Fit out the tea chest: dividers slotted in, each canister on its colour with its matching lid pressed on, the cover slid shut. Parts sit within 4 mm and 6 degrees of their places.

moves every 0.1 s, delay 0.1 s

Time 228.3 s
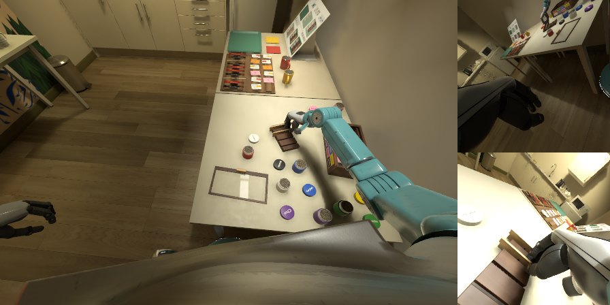C556 R573645377499600506475494597000t515539624i524554625m507554625e593592280 L374619272500600500447500415012t515467624i524440625m506439625e382564187 E491557

R500486500i499494498
R501471500
R508458499499501500500
R517454496497504499500t501512496
R532462493495507499500
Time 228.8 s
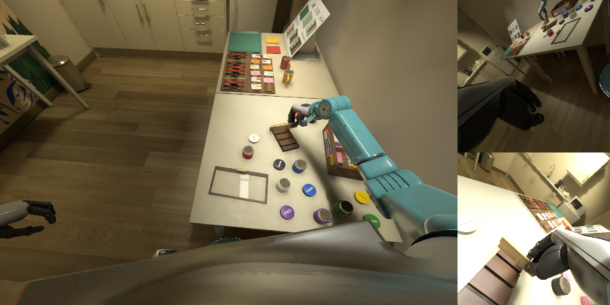C556 R576630376499600504478496597000t515539624i524553625m506553625e598589281 L374619272500600500447500415012t515467624i524440625m506439625e382564187 E491557

R544474491493509499500
R552487489492511499500
R554495489492512499500
R555500488492512499500
R556500488492511500500
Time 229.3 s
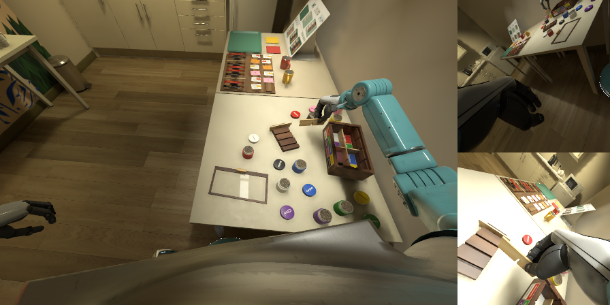C556 R602623370500600491497509600000t515539624i524553625m506553625e608581279 L374619272500600500447500415012t515467624i524440625m506439625e382564187 E491557

R556501488492511500500
R556500489492512500500
R556500489492512500500
R553501489493511500500
R540510491495508500500
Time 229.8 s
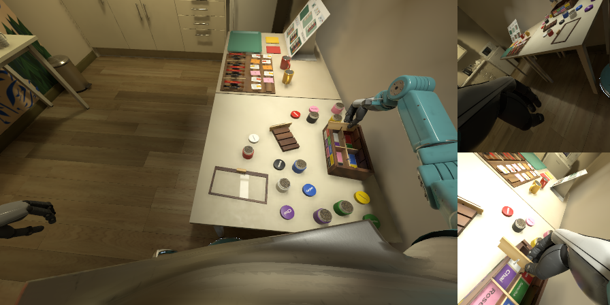C556 R631623363496597478517523596000t515539624i524553625m506553625e613573281 L374619272500600500447500415012t515467624i524440625m506439625e382564187 E491557

R524518495497505500500
R510515498
R502506499499501499500
hold
hold
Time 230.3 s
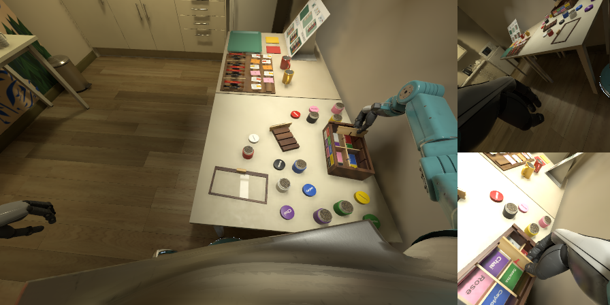C556 R637628361494597475522526594000t515539624i524553625m506553625e613572283 L374619272500600500447500415012t515467624i524440625m506439625e382564187 E491557

R500500501
hold
hold
R499502501500500498500
R499504502499500496500
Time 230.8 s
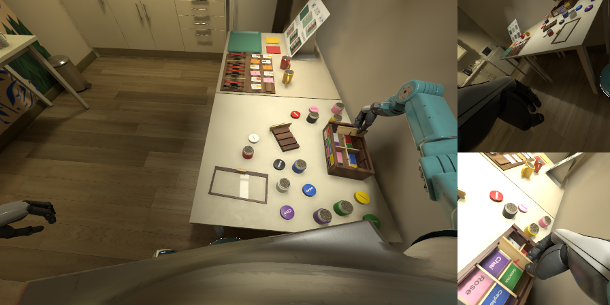C556 R637628361496597475522526594000t515539624i524553625m506553625e612573283 L374619272500600500447500415012t515467624i524440625m506439625e382564187 E491557

R498505502498499495500
R499505502498499495500
R499507501499500496500t500512496m500493496
R500508500
R499505500
